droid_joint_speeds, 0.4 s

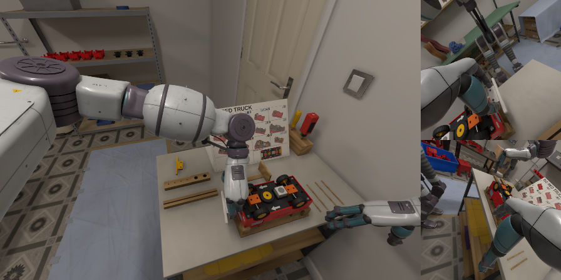R joints 113 103 -112 122 113 -52 -66, 406 -452 117, 0 0 -100, 34 94 0, 119, tips 18 -19 150, 31 140 150, 6 143 153. L joints 115 20 -109 105 128 -76 -102, 470 -58 147, -2 0 -100, 100 10 -2, 30, tips 22 -21 153, 22 -87 155, 9 -55 79. Torso joints 490. Base. Camera 194 1 664, 75 2 -66, 2 -100 0

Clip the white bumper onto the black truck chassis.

[0.00, 0.00, 0.00, 0.00, 0.00, 0.00, 0.00, 0.00, 0.000, 0.000, 0.000, 0.000, 0.000, 0.000, 0.000, 0.000, 0.000, -0.01, -0.13, 0.05, -0.20, 0.08, 0.15, 0.27, 0.87, 0.000, 0.000, 0.000, 0.000, 0.000, 0.000, 0.000, 0.000, 0.000, 0.000, 0.000, 0.000, 0.000]
